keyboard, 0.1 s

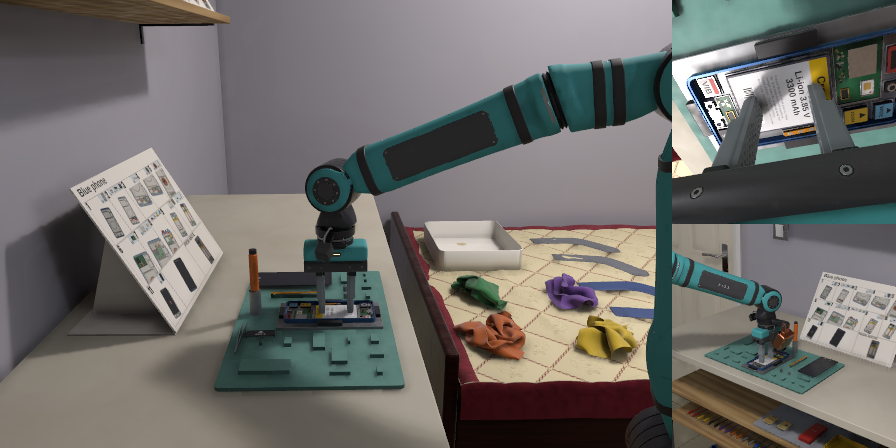R -4 442 968, 0 100 0, -100 0 -1, 40. Base. Camera 1274, 0 29 96, 100 1 0

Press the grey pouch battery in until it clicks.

> r4
